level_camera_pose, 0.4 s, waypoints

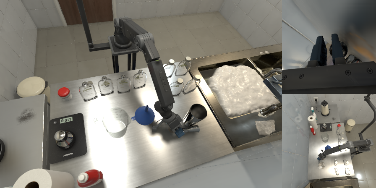R 268 741 215, 61 55 -57, -8 75 65, 14. Camera 770, 7 86 51, 100 -9 0
R567685304561555443492575565014

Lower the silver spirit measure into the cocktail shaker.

R567685304562555444492575565014
